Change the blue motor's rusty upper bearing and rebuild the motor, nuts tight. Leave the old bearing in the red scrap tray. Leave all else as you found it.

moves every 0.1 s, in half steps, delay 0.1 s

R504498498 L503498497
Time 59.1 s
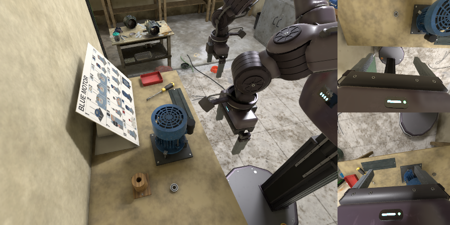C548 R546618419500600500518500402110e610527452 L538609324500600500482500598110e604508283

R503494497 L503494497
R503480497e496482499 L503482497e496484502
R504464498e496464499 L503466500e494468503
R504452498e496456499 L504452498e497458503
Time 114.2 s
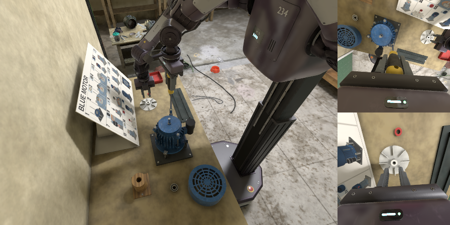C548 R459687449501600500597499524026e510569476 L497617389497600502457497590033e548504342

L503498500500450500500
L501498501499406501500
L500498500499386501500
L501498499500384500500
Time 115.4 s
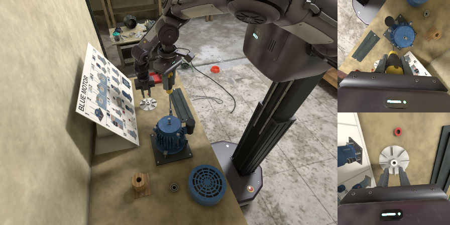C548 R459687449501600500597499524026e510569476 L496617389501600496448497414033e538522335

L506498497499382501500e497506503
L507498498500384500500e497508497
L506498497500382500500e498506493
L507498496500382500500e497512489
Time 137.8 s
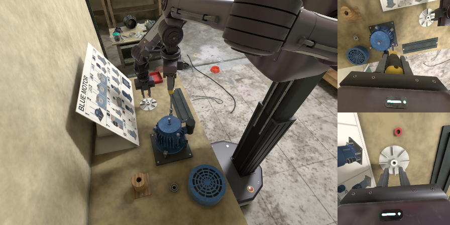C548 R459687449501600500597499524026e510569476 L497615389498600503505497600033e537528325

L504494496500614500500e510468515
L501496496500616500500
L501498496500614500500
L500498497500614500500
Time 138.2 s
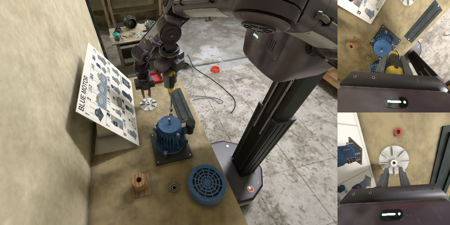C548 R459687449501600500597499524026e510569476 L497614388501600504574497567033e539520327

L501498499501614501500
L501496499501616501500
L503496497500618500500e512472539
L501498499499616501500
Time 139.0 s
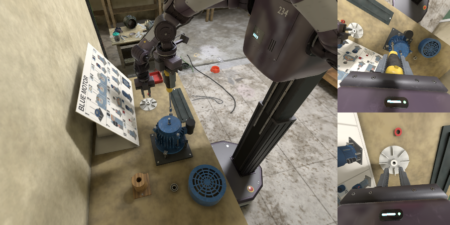C548 R459687449501600500597499524026e510569476 L496614388504600499551497414033e545509340

L503498500501616501500e499500510
L503498500501616501500e499502507
L504498501500618500500e497502506
L506498500500618500500e497504503
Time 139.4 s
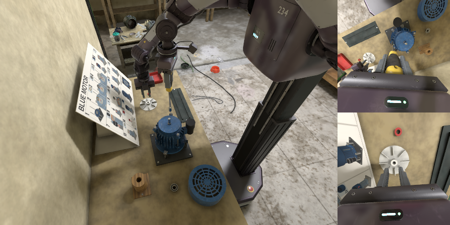C548 R459687449501600500597499524026e510569476 L496614389501600496466497406033e545508342

L506498500500618500500e500500503
L506498500500618500500e503496503
L504498498500618500500e504494504
L504498498500618500500e503498497
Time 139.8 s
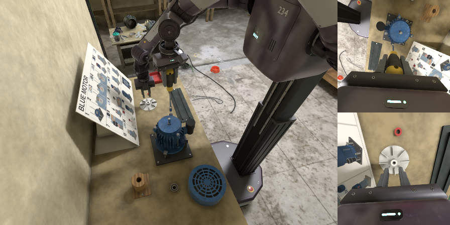C548 R459687449501600500597499524026e510569476 L496614389498600496405497468033e546506342

L506498497500618500500
L507498498501618499500e504494501
L506496497500616500500
L506500497500612500500
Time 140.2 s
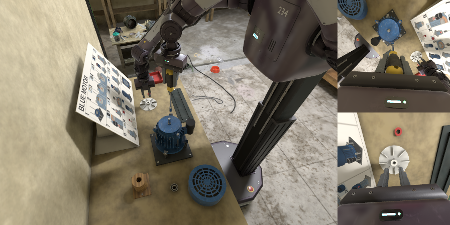C548 R459687449501600500597499524026e510569476 L497614389496600500416497554033e548504341

L506510497500574500500
L504522498
L503518497500504500500
hold
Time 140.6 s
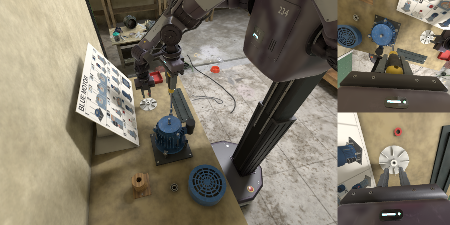C548 R459687449501600500597499524026e510569476 L497617389496600502457497590033e549503344

hold
hold
hold
L503498500
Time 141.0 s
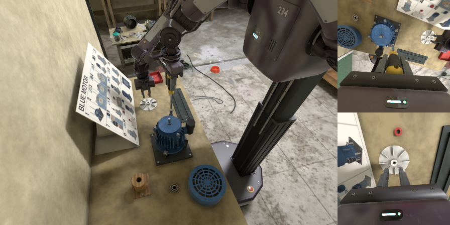C548 R459687449501600500597499524026e510569476 L497618389497600502457497590033e549503344

L503498500500478500500
L501500499500432500500e474532475
L500498497500396500500
L500498497500384500500
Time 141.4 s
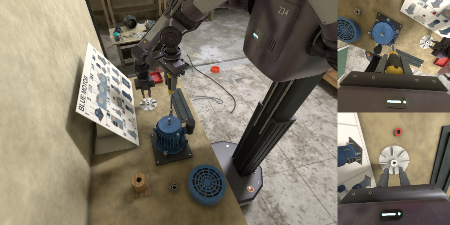C548 R459687449500600500597500524026e510569476 L497618389496600501437497578033e547506341

L501498499499382501500
L503498500500382500500
L503498500501382501500
L503498497500384500500
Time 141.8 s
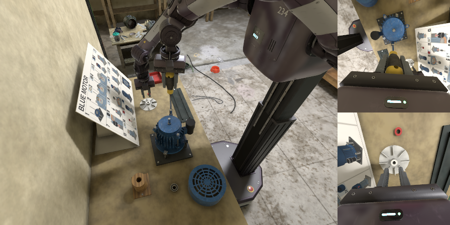C548 R459687449501600500597499524026e510569476 L496618389497600498401497511033e542513337

L501500496500384500500
L501500496499382501500e484530499
L503498497500382500500
L504496498500384500500
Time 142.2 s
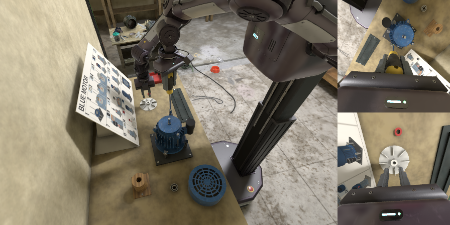C548 R459687449501600500597499524026e510569476 L496618389500600496438497422033e538520335

L504498496500384500500e493520496
L504498496500384500500e499504501
L506498497500382500500e499504499
L506498497500382500500e497508494
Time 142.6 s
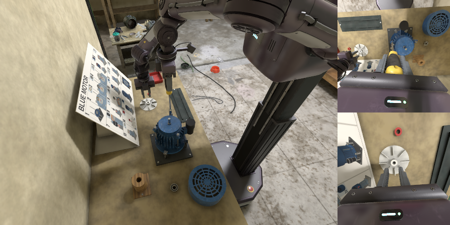C548 R459687449501600500597499524026e510569476 L496618388503600497510497401033e537524333

L506498497500382500500e497508494
L506498497500382500500e497512489
L506498497500382500500e495516487
L506498497500382500500e497512489
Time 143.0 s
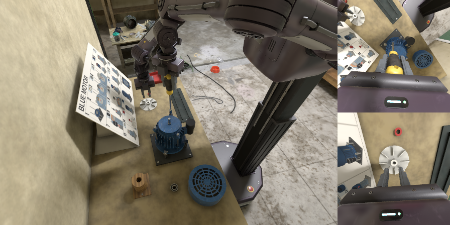C548 R459687449501600500597499524026e510569476 L496618388504600501584497446033e537525330

L507498498500384500500
L506498500500384500500e498510493
L506498500500382500500e498506496
L504498501500382500500e499504499
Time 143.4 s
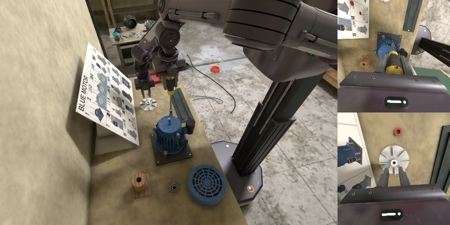C548 R459687449501600500597499524026e510569476 L497618388502600504591497542033e536528326

L504498501500382500500e497508500
L503498500500382500500e496514499
L504492498500404500500e500500503
L504482498500452500500e503488506
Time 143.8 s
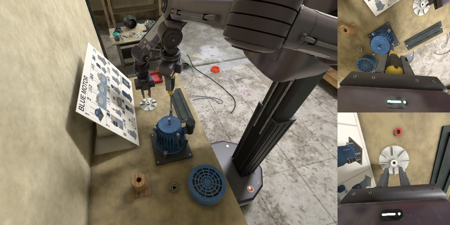C548 R459687449501600500597499524026e510569476 L497618389498600503524497597033e536529325

L504476498500510500500e506482505
L504482498500568500500e507478507
L503492497500604500500e507474513
L501496496500616500500e508472515
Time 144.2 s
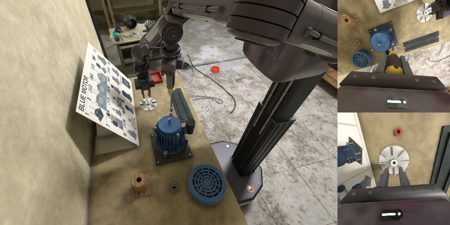C548 R459687449501600500597499524026e510569476 L497614389498600503527497596033e538525325

L501498496500616500500
L503498497500614500500
L503498497500612500500
L503496497500614500500
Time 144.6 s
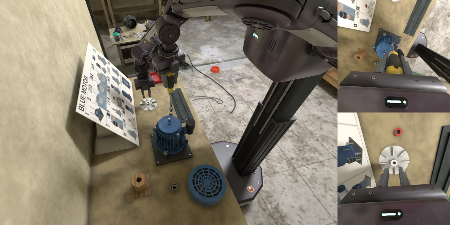C548 R459687449501600500597499524026e510569476 L497614388502600503591497542033e539519329

L501496499500616500500
L501498499501618501500e514470538
L501498499501618501500
L501498499500618500500
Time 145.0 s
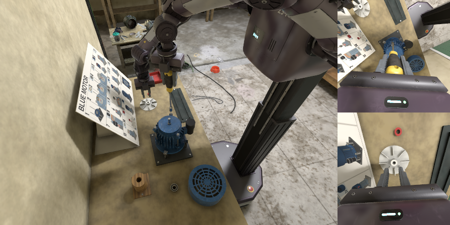C548 R459687449501600500597499524026e510569476 L496614388504600501594497467033e542513335

L501498499500618500500
L501498499500616500500e509486528
L503498500501616501500e502496516
L503498500501618501500e499502510
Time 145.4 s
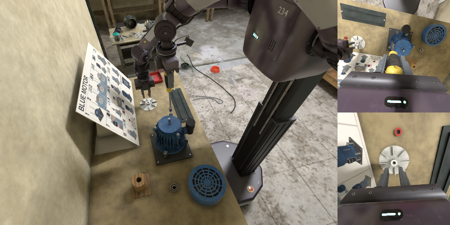C548 R459687449501600500597499524026e510569476 L496614388503600497523497403033e545508342

L504498498500618500500e499504507
L506498500500618500500e497504503
L506498500500618500500e497502500
L506498500500618500500e500498503
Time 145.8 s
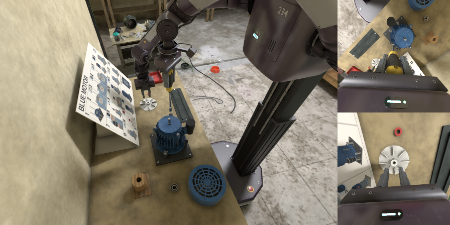C548 R459687449501600500597499524026e510569476 L496614389500600496438497421033e546507342

L506498500500618500500e504496504
L504498498500618500500e504496501
L504496498500616500500e501498496
L504498498501616499500
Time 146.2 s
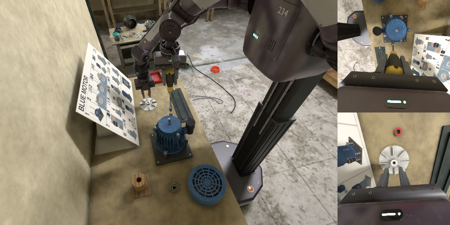C548 R459687449501600500597499524026e510569476 L496614389497600497400497499033e547506342

L506498497501618499500
L506498497500618500500
L506502497500598500500
L504516498500552500500
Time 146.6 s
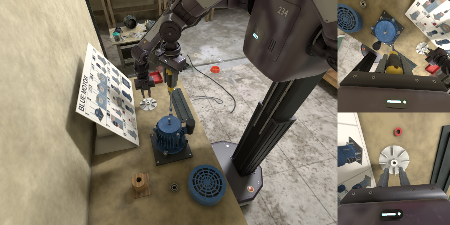C548 R459687449501600500597499524026e510569476 L497614389496600501437497577033e550502344

L503522497500516500500e483520498
L503514497e484518493
hold
hold
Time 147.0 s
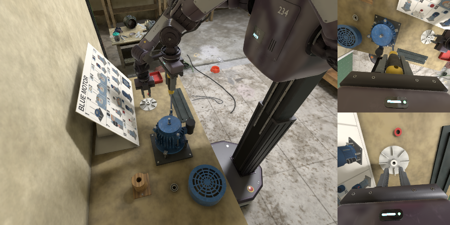C548 R459687449501600500597499524026e510569476 L497618389497600502457497590033e549503344

hold
hold
L503498500500450500500e480522484
L500498500500402500500
